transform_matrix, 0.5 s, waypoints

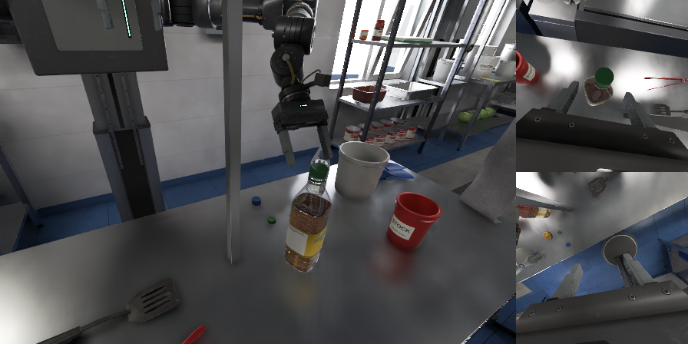R 455 63 514, 0 0 -100, -24 -97 0, 74. L 688 341 283, 66 -8 -75, -12 -99 0, 82. Camera 1049 5 533, -74 43 -52, 48 88 5
right matrix: 0.970 -0.243 0.000 0.455 -0.243 -0.970 -0.001 0.063 0.000 0.001 -1.000 0.514; gripper: 0.074
left matrix: 0.740 -0.123 0.661 0.688 -0.094 -0.992 -0.079 0.341 0.666 -0.004 -0.746 0.283; gripper: 0.082

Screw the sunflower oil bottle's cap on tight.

right matrix: 0.907 -0.422 0.003 0.460 -0.422 -0.907 0.003 0.041 0.001 -0.004 -1.000 0.546; gripper: 0.062
left matrix: 0.517 0.129 0.846 0.657 0.067 -0.992 0.110 0.326 0.854 0.000 -0.521 0.205; gripper: 0.103
